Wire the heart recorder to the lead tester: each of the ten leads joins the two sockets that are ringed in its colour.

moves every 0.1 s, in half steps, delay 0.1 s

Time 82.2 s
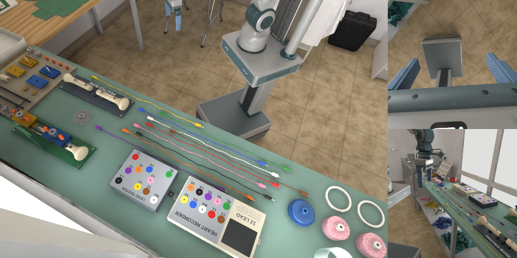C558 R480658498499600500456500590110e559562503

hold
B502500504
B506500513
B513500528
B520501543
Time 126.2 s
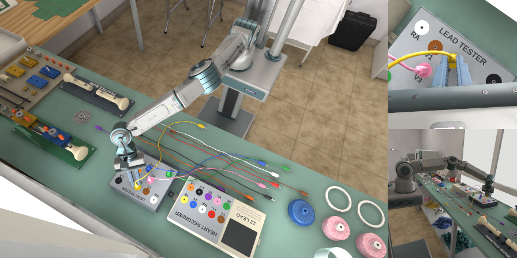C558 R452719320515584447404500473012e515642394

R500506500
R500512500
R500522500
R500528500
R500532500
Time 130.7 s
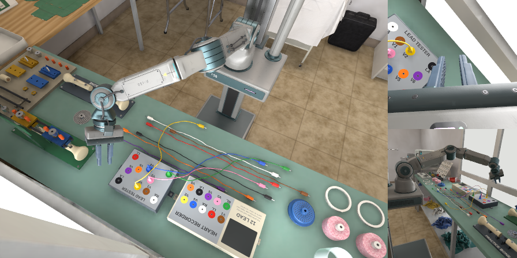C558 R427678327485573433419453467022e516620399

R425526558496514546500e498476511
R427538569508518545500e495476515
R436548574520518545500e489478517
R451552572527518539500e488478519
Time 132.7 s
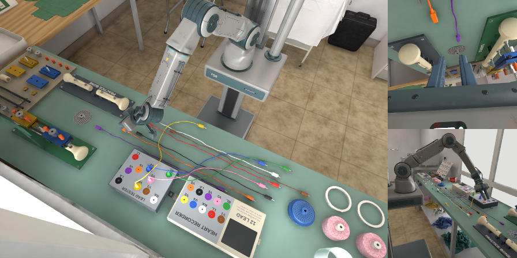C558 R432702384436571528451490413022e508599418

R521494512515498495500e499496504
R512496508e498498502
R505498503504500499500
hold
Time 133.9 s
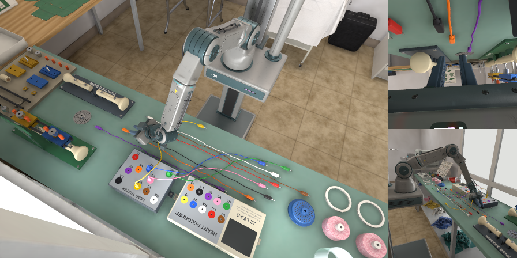C558 R438723385427556539452500412022e510619403

hold
hold
hold
R483504508500500500503
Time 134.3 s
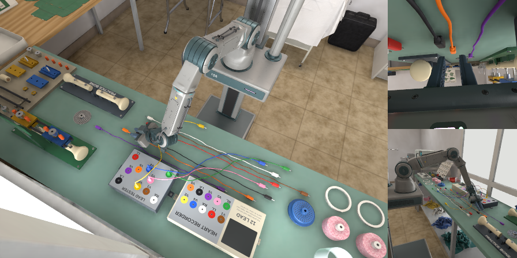C558 R437728386426555540452499412022e510623402

R467506516e478512511
R458508522e472514514
R460508521500500500500
R469518517
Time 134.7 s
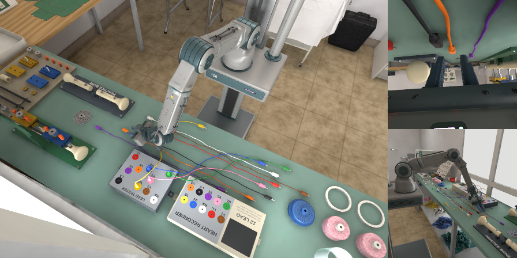C558 R431729388426555540452500412025e506625404

R476526513
R482526510
R485518507
R493510506
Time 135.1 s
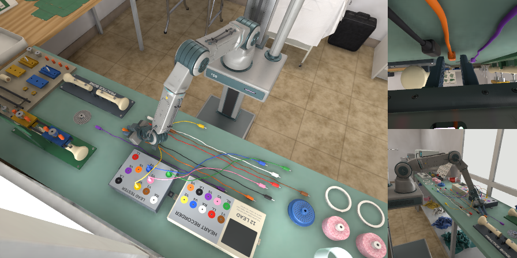C558 R425734392427555540452500412025e503630405

hold
R500502502
hold
R500502502502502500475
hold
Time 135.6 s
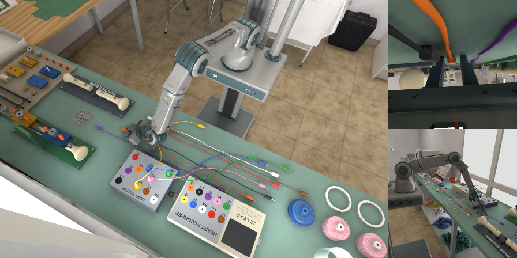C558 R425735392426555540452500412025e503631404

R500502502500500500500
hold
hold
hold
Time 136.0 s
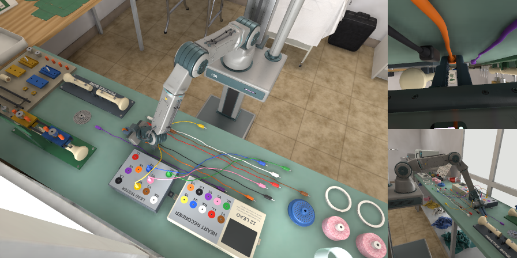C558 R425735392426554540452500412012e503631404

R500474500
R502442498499504496500
R506414489491512486500
R510410481482522473500
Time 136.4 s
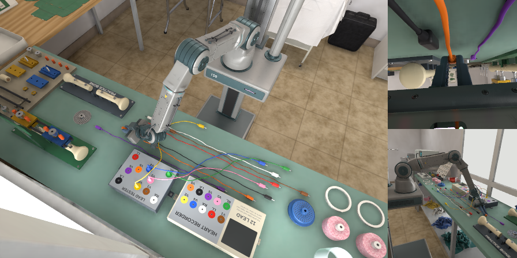C558 R425729392427555541451500413012e503626406

R512422473476530464500
R515436468473532463500
R518448461469534464500
R521452456465534465500
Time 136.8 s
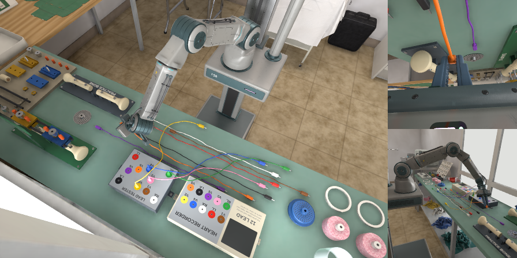C558 R428711386453578541433500425012e497613418

R522456452464534467500e466500540
R524460450462532469500
R525468447461532472500
R527470445459534474500
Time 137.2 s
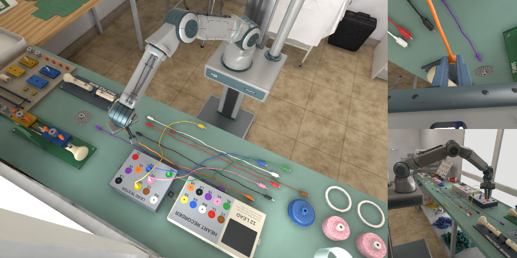C558 R433702375482595526417500444012e491612426

R528474443458534477500
R528478443456534479500
R528482441455534483500
R529486438454532486500
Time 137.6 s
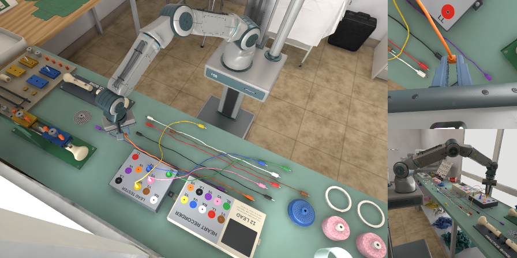C558 R438698365499600501407500463012e489611431

R531494438452532488500
R529500438453534490500
R530512434454532494500
R532528431456530497500
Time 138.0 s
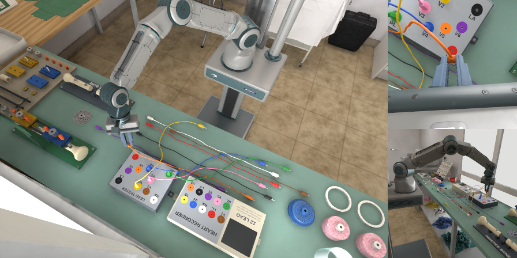C558 R445696350504593464401500490012e486607440

R528554441467522499500
R523576456482512500500
R515578474
R506560490498502500500
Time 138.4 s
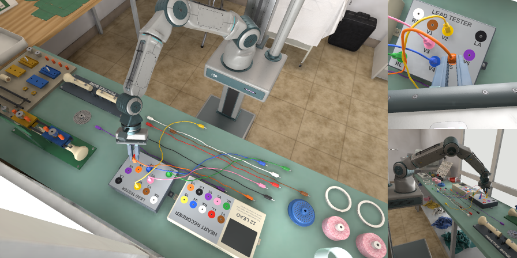C558 R449706340499584446400500503012e484611439

R500530500
R500510502
hold
hold
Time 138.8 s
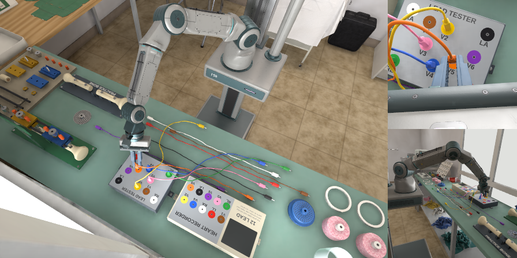C558 R450714338498584445400500503012e483616437

R498506500
R496514501
R496518501
R498516500
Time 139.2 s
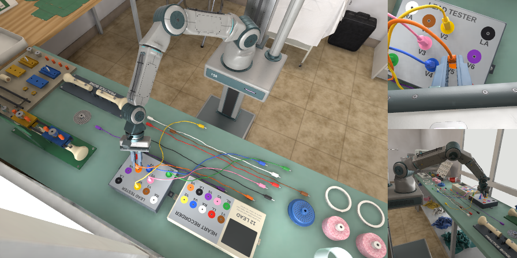C558 R450715338498584445400500503012e482617436

R500514502
R500514500
R500510500
R500508500
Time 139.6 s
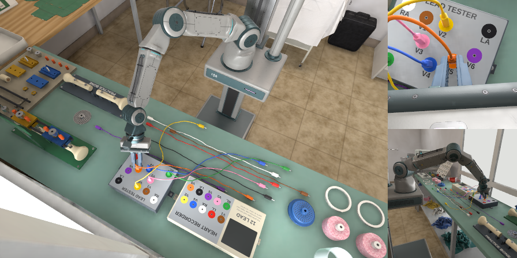C558 R450718339498584445400500503012e482619436

hold
hold
R500512500
R500520500
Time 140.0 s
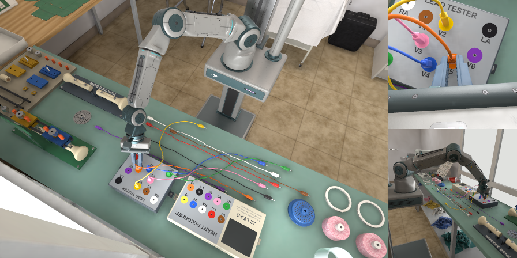C558 R450719339498584445400500503012e482620436

R500526500
R500530500
R500524500
R500520500
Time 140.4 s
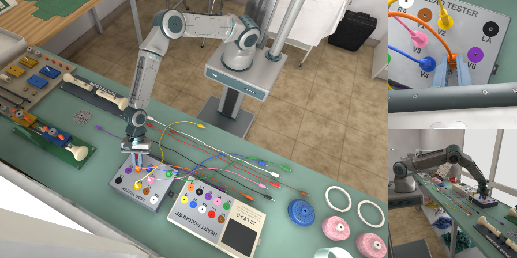C558 R450720339498583444400500503012e481621436

R500510500
R500498500
R500496500
hold
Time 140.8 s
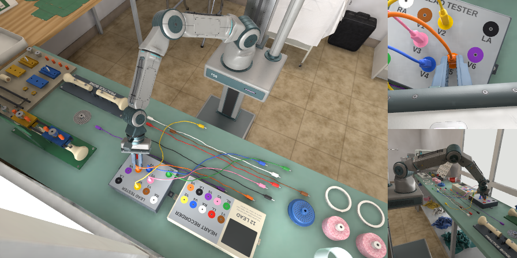C558 R450720339498584445400500503012e481621436

hold
R500496500500500500510
hold
hold
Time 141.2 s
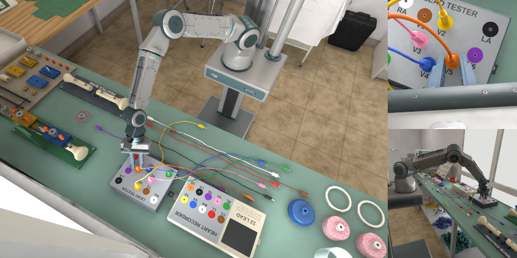C558 R449720338498584445400500504022e482620436

hold
R502486508
R502460518
R506432538504504499500
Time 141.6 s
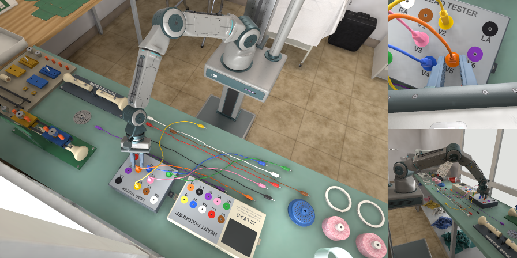C558 R450716340498584445400500504022e482617438

R515418558510510498500
R525422568518522498500
R531442567528534496500
R534462560533542493500
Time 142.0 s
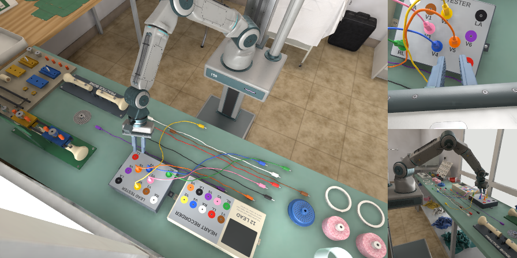C558 R453702352493588454401500515022e489601442

R533474558535544490500
R533484558536546488500
R535490556536546486500
R538494553533546482500
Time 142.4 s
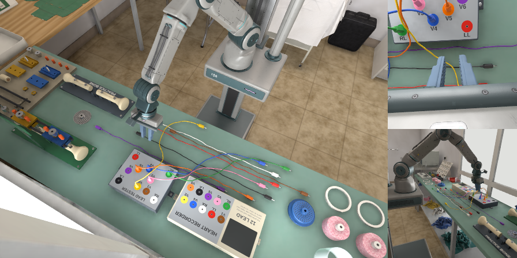C558 R461697364490597479411500545022e506588434

R539498555530546479500
R539500555530546477500
R540504552527544475500e497508495
R542508552525544472500e488510501
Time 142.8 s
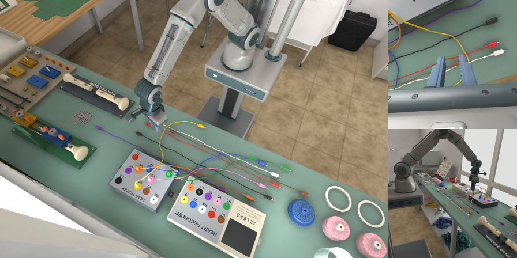C558 R470696376504600504434500575022e512586429

R541510554522546470500
R540510551520544469500
R541514548517544467500
R543516548513544466500
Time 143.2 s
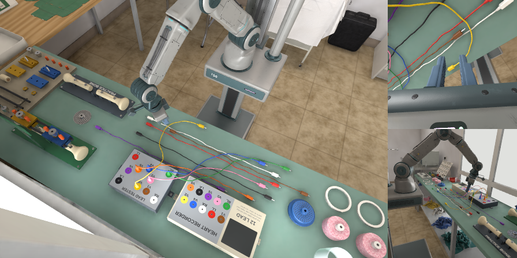C558 R479699387529595512462500592022e508589430

R541518548511546465500
R543522548506544464500
R543524544504544464500
R542526542502544465500
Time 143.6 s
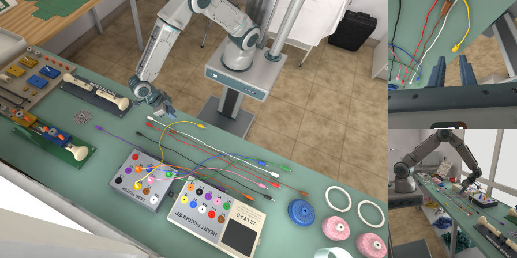C558 R488703397555583503494500600022e501592436

R542528540498546466500
R541534538496546464500
R541540536492544465500
R544552533491540469500
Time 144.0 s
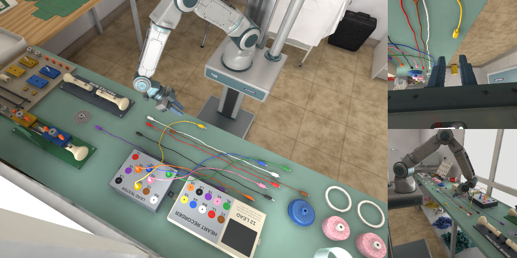C558 R496711405572566480527500596022e491597445

R545568527490534474500
R541574518492524481500
R528568506496512491500
R516546498500504498500
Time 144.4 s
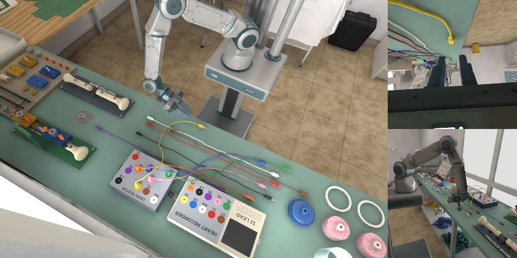C558 R504724409576554464543500590022e482607451

R507522496
hold
hold
hold
R517504492500498500503
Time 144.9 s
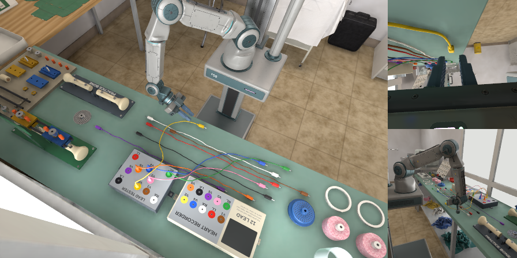C558 R505728409575554463544500590022e479613451

R535508482
R544510476500498500500
R540512477500498500500
R533520482
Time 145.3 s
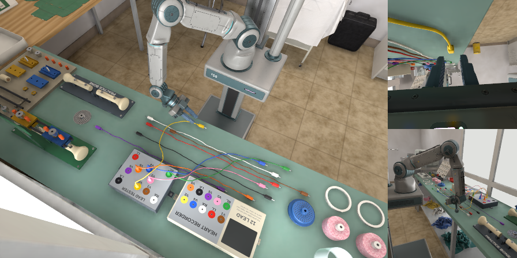C558 R511729406576554464543500590025e479613448

R526526486
R519524492
R513520495
R509510496
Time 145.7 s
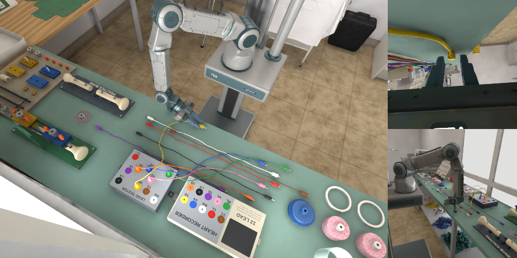C558 R517735402576554464542500591025e478618445

hold
R502502498
hold
R500502500500498502475
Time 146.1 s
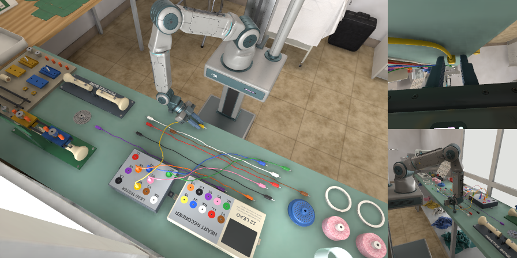C558 R518735402576554464542500591025e478619445

hold
hold
hold
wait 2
R502474498
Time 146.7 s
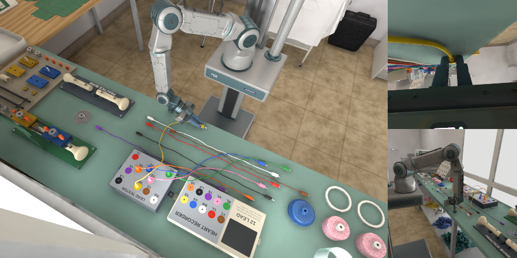C558 R518735402576555465542500591012e479618444

R501442494502500502500
R497414478504494509500
R493404461508486519500
R492412444513478530500
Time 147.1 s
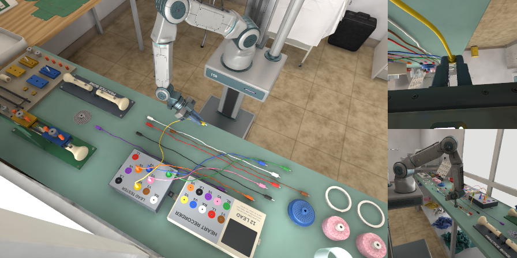C558 R517722399574559468539500592012e484608444

R490428435513472538500
R486444429512470543500
R483454424510470545500
R485460421508472545500
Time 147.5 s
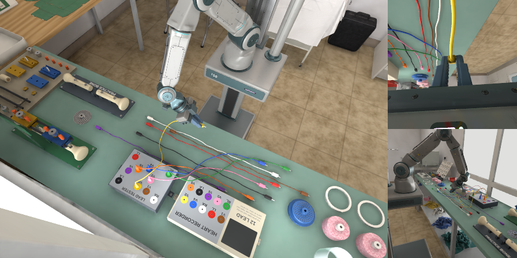C558 R514706383556582490517500598012e510587431

R486464419506472546500
R484468418502470547500
R483470416500470547500
R483474416498472546500
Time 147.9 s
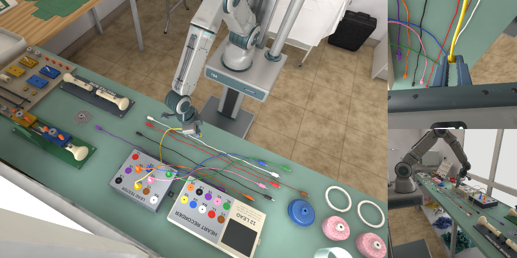C558 R512700368531595500499500600012e523583424

R483478416496472546500
R483484414492470545500
R482486412490470545500
R482488412487470544500
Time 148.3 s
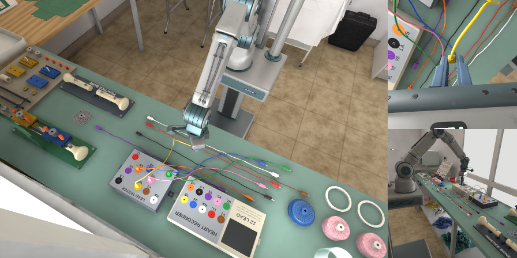C558 R508695347494600498475500597012e539585413

R482492412485470544500
R482498412483472543500
R482504410482472541500
R481516404482472537500
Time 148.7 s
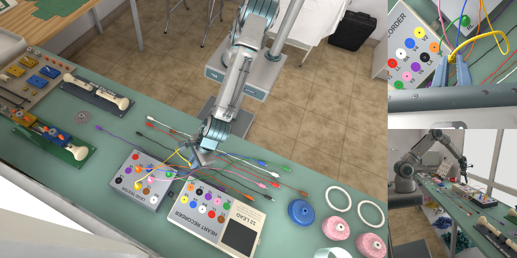C558 R505693330469594485458500591012e548588408

R480530400483476533500
R481554414488486521500
R486572438494492510500
R489572468
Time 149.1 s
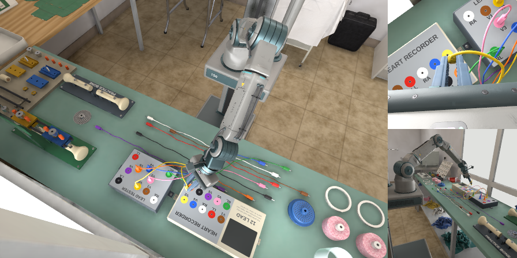C558 R502703310454584471445499583012e556604394

R492558492498500500500
R497532503
hold
R498502502
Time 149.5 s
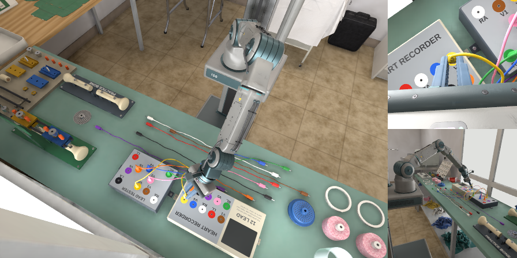C558 R501710308454584470445500583012e556610391

hold
hold
hold
R495504495
R492508492
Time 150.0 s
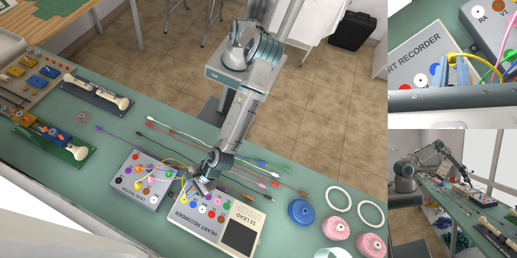C558 R501711308454584470445500583012e556611391

R492514493e487512495
R497514497
R500514500
R500514500
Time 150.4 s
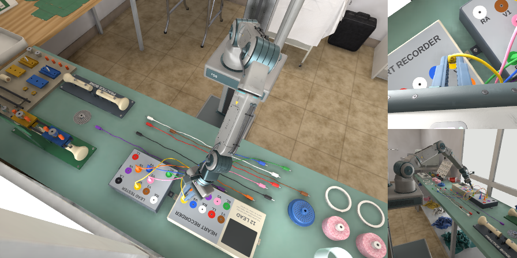C558 R500713307454584470445500584012e554612390

R500514500
R500516500
hold
hold
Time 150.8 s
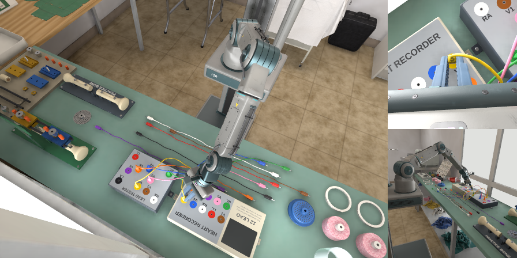C558 R500716307454584470445500583012e554614389

hold
R498514500
R498524500
R498530500
R498534500
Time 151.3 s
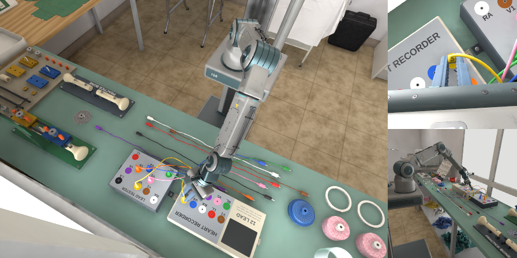C558 R500717307454583469445500583012e555616389

R498528500
R498524500
R498512500
R498502500
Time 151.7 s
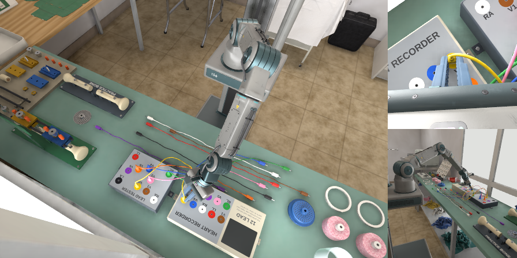C558 R500717307454583469445500583012e555616389

R498498500
hold
hold
hold
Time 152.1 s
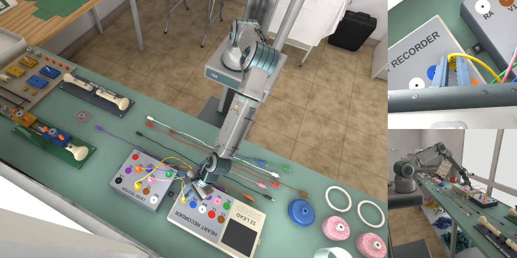C558 R500717307454584470445500583012e555615389

R498496500
hold
hold
R500500500500500500500
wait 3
R500500500500500500510
